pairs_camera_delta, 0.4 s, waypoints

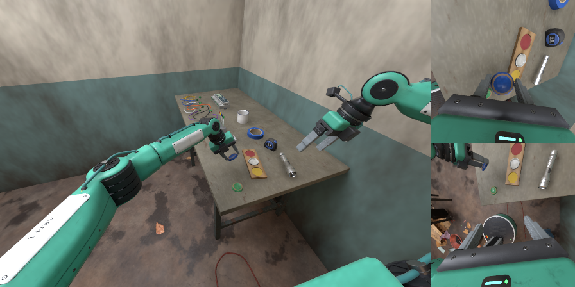R 301 11 493, -36 65 67, 88 0 47, 94. L 78 55 771, 50 60 62, 85 -49 -21, 53. Camera 1444, 0 -79 -61

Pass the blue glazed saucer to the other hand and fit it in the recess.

R: position x=-7 y=-21 z=+19 rotation rx=+4.4 ry=-7.6 rz=+5.9 grip=-3 | L: position x=+17 y=-24 z=-37 rotation rx=-8.8 ry=+7.5 rz=-13.8 grip=-8
